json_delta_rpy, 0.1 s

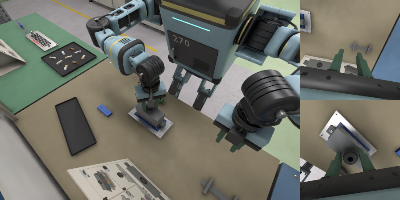R 426 23 950, 1 -1 -100, 82 -57 1, 43. L 450 329 1072, -1 0 -100, 1 100 0, 33. Base. Camera 731 288 1504, -47 -41 -78, -65 76 -1

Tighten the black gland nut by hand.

{"right": {"position": {"x": -0.2, "y": -0.1, "z": 0.4}, "rotation": {"roll": -0.2, "pitch": 0.1, "yaw": 12.3}}}
